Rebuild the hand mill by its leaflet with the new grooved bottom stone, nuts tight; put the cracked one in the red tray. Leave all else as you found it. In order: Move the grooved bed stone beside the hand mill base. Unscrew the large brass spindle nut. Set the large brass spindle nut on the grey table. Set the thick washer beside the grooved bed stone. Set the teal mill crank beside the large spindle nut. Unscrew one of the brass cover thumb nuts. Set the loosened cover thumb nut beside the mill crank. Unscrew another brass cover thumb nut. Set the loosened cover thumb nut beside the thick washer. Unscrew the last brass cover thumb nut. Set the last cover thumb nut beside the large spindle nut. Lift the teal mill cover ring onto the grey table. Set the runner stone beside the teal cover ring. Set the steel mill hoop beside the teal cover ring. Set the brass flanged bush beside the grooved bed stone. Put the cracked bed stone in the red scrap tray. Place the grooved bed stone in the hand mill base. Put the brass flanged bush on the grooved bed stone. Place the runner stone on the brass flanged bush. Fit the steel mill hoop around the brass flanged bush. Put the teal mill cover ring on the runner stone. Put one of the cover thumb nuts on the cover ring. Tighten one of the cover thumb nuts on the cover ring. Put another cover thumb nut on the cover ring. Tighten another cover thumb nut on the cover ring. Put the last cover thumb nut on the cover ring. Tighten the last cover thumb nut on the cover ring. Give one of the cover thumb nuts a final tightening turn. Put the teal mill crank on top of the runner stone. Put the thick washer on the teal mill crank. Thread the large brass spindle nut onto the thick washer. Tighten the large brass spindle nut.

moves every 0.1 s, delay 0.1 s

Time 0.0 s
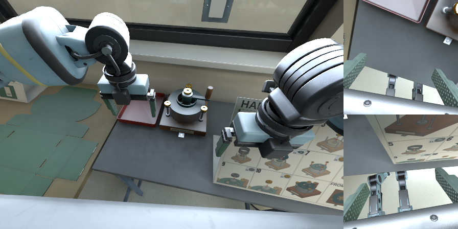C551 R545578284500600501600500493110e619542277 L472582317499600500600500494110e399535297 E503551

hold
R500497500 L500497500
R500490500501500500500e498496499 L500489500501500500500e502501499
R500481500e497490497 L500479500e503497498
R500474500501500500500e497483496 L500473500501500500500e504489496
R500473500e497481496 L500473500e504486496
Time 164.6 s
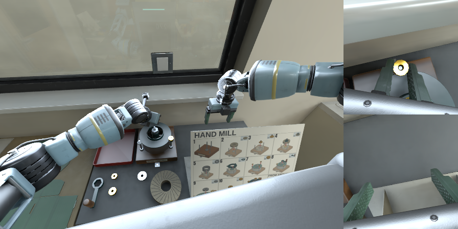C545 R556619360500600500600500508097e608537310 L479630372522580556593500464023e414580286 E488545

L500500500500485500500
L499500500500467500490
L499500500499456500500e537504508
L499500500499451500500
L499500499500457500500
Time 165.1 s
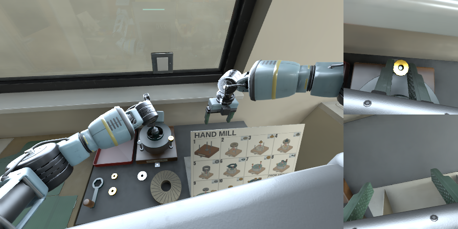C545 R556619360500600500600500508097e608537310 L479630372492580559599500513023e429582289 E488545

L499500499500467500510
L500500499500481500509
L500500499
hold
hold
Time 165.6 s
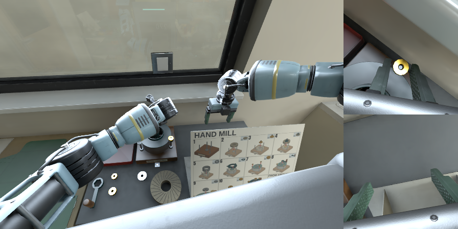C545 R556619360500600500600500508097e608537310 L479630372469580552586500551032e441581290 E488545

L501501501500514500500
L501500501500532500500e457503496
L499500501500544499500
L500500501500549499500
L501500500500543500500e460493492
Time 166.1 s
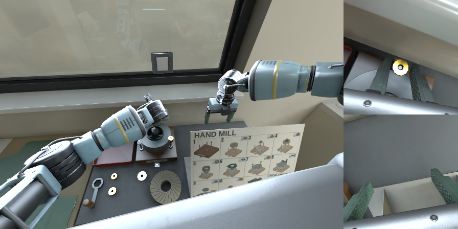C545 R556619359500600500600500508097e608537310 L479630372497580560600500505032e422582287 E488545

L501499500501533500500
L502499500501519499500
L500501500500508499500
hold
hold
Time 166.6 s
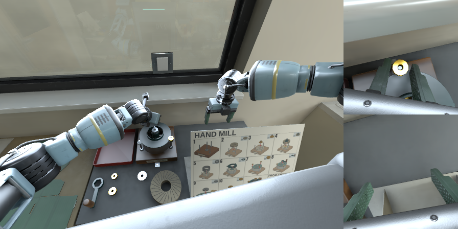C545 R556619360500600500600500508097e608537310 L479630372522580556593500464032e414580286 E488545

L501500499499499500484
L501500499499496500500
L500500500500483501500
L500500500500467501500
L500500500500456500500e539504508
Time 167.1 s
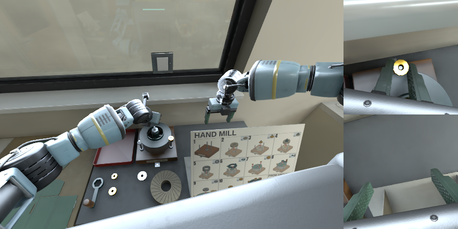C545 R556619360500600500600500508097e608537310 L479630372511580559598500480023e420581287 E488545

L499500500500452500490
L499500499500457500500
L500500498500468500500
L500500499500482500500
L500500499500493500500
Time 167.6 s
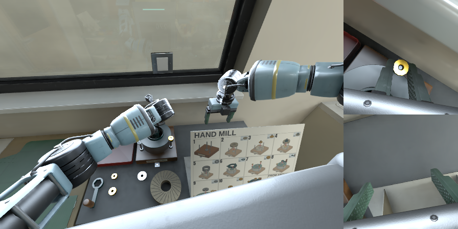C545 R556619360500600500600500508097e607537310 L479630372470580552587500549023e441581290 E488545

hold
hold
L500497499
L500495499
hold
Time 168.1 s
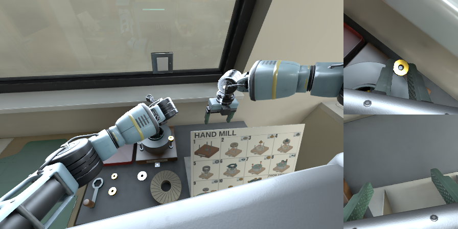C545 R556619360500600500600500508097e608537310 L479629372469580552586500552023e441581290 E488545

hold
hold
L500490499
L498481495
L492478480e476497500
